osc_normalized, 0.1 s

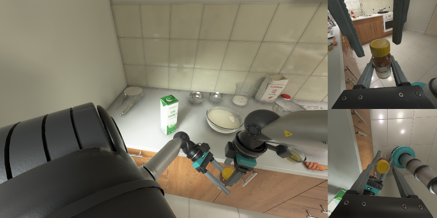R 349 103 1036, 0 0 -100, -80 -61 0, 61. L 355 83 968, 23 -91 -33, -97 -24 -1, 42. Camera 59 71 1462, 45 64 -62, 82 -57 0

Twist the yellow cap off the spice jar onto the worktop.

[-0.001, 0.000, -0.005, 0.000, 0.000, 0.000, -0.53, 0.000, 0.000, 0.000, 0.000, 0.000, 0.000, 0.19]
